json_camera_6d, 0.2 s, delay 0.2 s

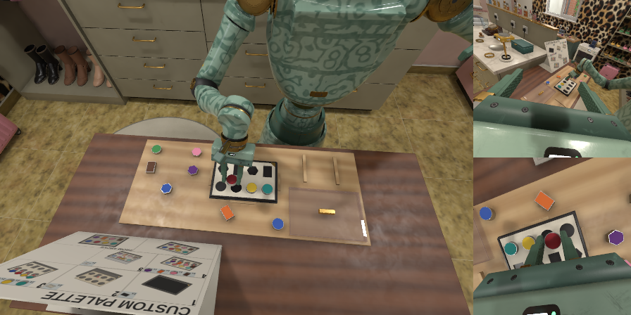R -15 63 681, -7 80 60, -98 -16 11, 32. L 468 -154 412, -85 53 -4, -48 -74 47, 110. Base. Camera 1484, -2 -50 -86
{"right": {"position": [-0.015, 0.063, 0.681], "rotation": [-0.184, 0.581, -0.793, -0.981, -0.162, 0.109], "gripper": 0.032}, "left": {"position": [0.468, -0.154, 0.412], "rotation": [-0.219, -0.415, -0.883, -0.479, -0.743, 0.468], "gripper": 0.110}, "base": [0.000, 0.000, 0.000]}

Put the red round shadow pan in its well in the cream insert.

{"right": {"position": [-0.002, 0.079, 0.694], "rotation": [-0.166, 0.580, -0.797, -0.985, -0.139, 0.104], "gripper": 0.000}, "left": {"position": [0.467, -0.155, 0.412], "rotation": [-0.219, -0.415, -0.883, -0.478, -0.743, 0.468], "gripper": 0.110}, "base": [0.000, 0.000, 0.001]}
